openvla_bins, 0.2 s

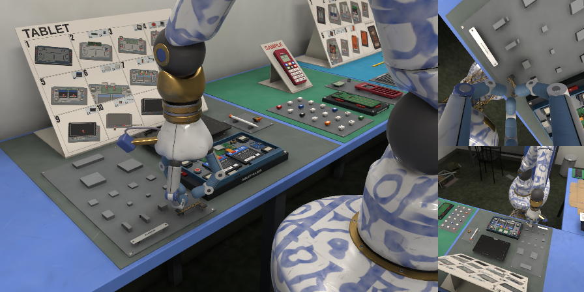R -55 89 683, 1 90 44, 29 -42 86, 16, tips 0 -16 132, 14 8 132, -14 8 132. Base. Camera 419, -1 -89 -45

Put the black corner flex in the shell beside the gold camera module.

129 136 133 128 128 128 32 128 128 128 128 128 128 128 128 128 128 128 128
